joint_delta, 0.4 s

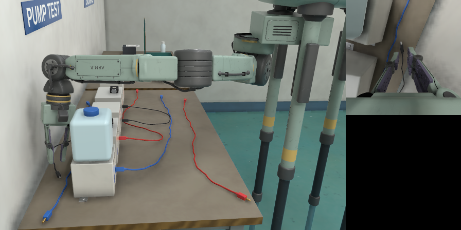R joints -61 100 97 77 91 85 -135, 800 282 60, 6 21 -98, 87 47 15, 20. Torso joints 570. Base. Camera 458 1096 512, 2 -93 -36, -100 -3 2

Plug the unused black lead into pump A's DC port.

R497475520509521473494500
